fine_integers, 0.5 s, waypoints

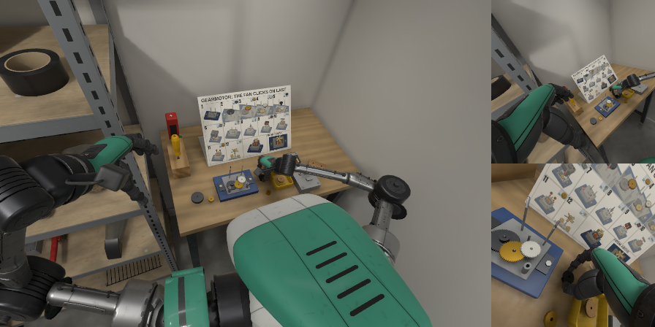R 529 -124 30, -1 -1 -100, 99 13 -1, 51, tips 20 29 125, 23 67 127, 4 123 122, -14 121 116, -33 115 95. L 276 253 458, 14 -36 -92, -96 17 -21, 90, tips 15 6 124, 21 -99 125, 4 -100 125, -12 -100 122, -28 -100 105. Base. Camera -24 163 850, 60 -21 -77, -21 -97 11
52884,-12440,2973,-20700,-23603,156,5060,2047,2940,12526,2251,6651,12653,430,12347,12162,-1409,12107,11627,-3299,11473,9460,27566,25326,45779,18613,-23078,5695,9022,1526,572,12444,2077,-9941,12529,408,-9959,12531,-1245,-10000,12169,-2816,-9976,10483,0,0,0

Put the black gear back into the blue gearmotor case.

52818,-11744,12527,-20837,-23541,155,3562,2081,3489,12407,2208,6280,12568,435,12292,12152,-1431,12040,11666,-3320,11466,9532,27571,25335,45781,18613,-23076,5693,9029,1531,482,12424,2073,-9937,12531,405,-9939,12532,-1248,-9980,12172,-2817,-9974,10490,-14,-7,-3
